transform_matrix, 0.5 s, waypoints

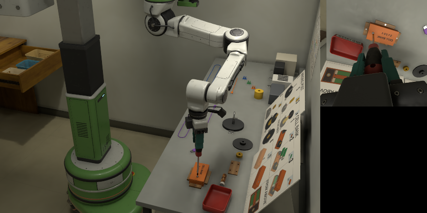R 597 -422 202, 4 2 -100, -41 91 0, 32. Base. Camera 774 -1530 1008, -24 83 -50, 96 28 -1
matrix: -0.909 -0.414 0.036 0.597 -0.414 0.910 0.017 -0.422 -0.040 0.001 -0.999 0.202; gripper: 0.032
base: 0.000 0.000 0.000

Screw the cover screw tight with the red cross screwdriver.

matrix: -0.049 -0.999 0.001 0.601 -0.998 0.049 0.041 -0.425 -0.041 0.001 -0.999 0.202; gripper: 0.022
